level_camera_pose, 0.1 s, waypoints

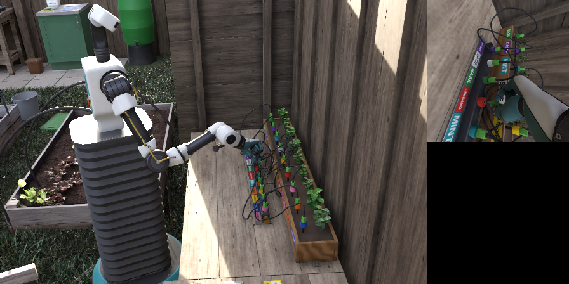R 149 984 1658, 55 80 -23, 40 -1 92, 0, tips 15 37 124, 16 59 125, 7 45 63, -10 42 56, -22 42 51. Base. Camera 1066, -3 47 88, 100 6 0
R537746664555580477540499592000t500500500i500500500m500500500r500500500l500500500 B500500500

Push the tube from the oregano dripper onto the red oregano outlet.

R536746664t503525489i505476488l501499501
